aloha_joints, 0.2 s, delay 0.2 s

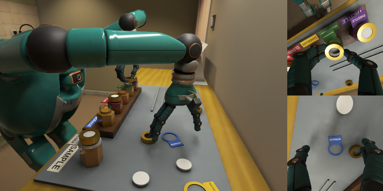R joints 121 51 -86 64 -77 90 2, 637 -178 54, -2 -1 -100, -81 -59 2, 126, tips 0 -74 145, 12 73 147, -12 73 147. L joints 142 65 -89 124 -63 82 151, 378 93 122, 0 0 -100, 42 91 0, 39, tips 0 28 144, 12 -28 146, -12 -29 146. Torso joints 376. Base. Camera 664 -628 330, -26 90 -36, 96 29 2
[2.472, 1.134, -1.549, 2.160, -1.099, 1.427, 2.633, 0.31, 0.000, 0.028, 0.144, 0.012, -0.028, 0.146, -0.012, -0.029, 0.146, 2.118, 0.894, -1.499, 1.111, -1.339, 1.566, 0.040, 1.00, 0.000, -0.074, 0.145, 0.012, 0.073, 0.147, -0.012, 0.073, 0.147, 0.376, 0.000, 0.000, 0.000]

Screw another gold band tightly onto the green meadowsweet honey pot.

[2.464, 1.131, -1.558, 2.186, -1.126, 1.413, 2.656, 0.19, 0.000, -0.001, 0.132, 0.012, -0.005, 0.139, -0.012, -0.004, 0.138, 2.118, 0.894, -1.499, 1.110, -1.339, 1.566, 0.040, 0.77, 0.000, -0.057, 0.146, 0.012, 0.054, 0.147, -0.012, 0.053, 0.147, 0.376, 0.000, 0.000, 0.000]
